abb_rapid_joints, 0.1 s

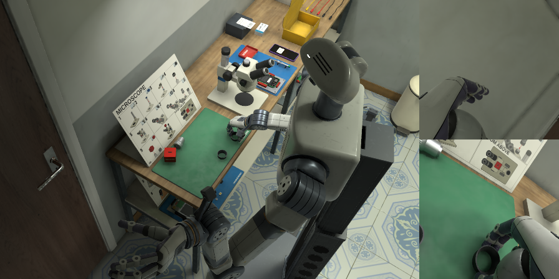R joints -32 13 4 116 -11 -54 42, 328 -333 822, 0 0 -100, 86 -51 0, 33, tips 15 22 124, 24 70 125, 6 70 125, -10 40 61, -21 39 56. L joints 25 19 35 142 -15 -63 82, 416 523 1480, 95 27 17, 32 -88 -35, 96, tips 15 12 123, 21 -106 124, 4 -106 125, -13 -107 122, -28 -104 102. Torso joints 861. Base. Camera 187 784 2241, 14 -59 -79, -96 -27 4
T_ROB_R: MoveAbsJ [-31.5,12.6,3.8,115.7,-10.8,-54.5,41.6], vmax, fine, tool0;
T_ROB_R: g_MoveTo 33.5;
T_ROB_R: Set_thumb [15.3,21.7,124.1];
T_ROB_R: Set_index [24.2,70.3,125.1];
T_ROB_R: Set_middle [6.1,70.1,124.8];
T_ROB_R: Set_ring [-9.7,39.7,61.4];
T_ROB_R: Set_little [-20.7,39.2,55.7];
T_ROB_L: MoveAbsJ [25.0,19.5,34.7,141.9,-14.5,-63.2,81.8], vmax, fine, tool0;
T_ROB_L: g_MoveTo 96.0;
T_ROB_L: Set_thumb [15.0,12.0,123.1];
T_ROB_L: Set_index [21.1,-105.6,124.2];
T_ROB_L: Set_middle [3.9,-106.2,125.3];
T_ROB_L: Set_ring [-12.6,-106.9,121.5];
T_ROB_L: Set_little [-28.2,-104.4,102.2];
Set_torso [861.0];
Set_base [0.0,0.0,0.0];

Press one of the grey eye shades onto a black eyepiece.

T_ROB_R: MoveAbsJ [-31.5,12.6,3.8,115.7,-10.7,-54.5,41.6], vmax, fine, tool0;
T_ROB_R: g_MoveTo 18.5;
T_ROB_R: Set_thumb [16.3,43.5,119.1];
T_ROB_R: Set_index [22.7,59.4,123.1];
T_ROB_R: Set_middle [6.0,59.0,121.8];
T_ROB_R: Set_ring [-9.7,40.2,58.5];
T_ROB_R: Set_little [-20.0,39.2,54.5];
Set_base [0.0,-0.1,0.0];
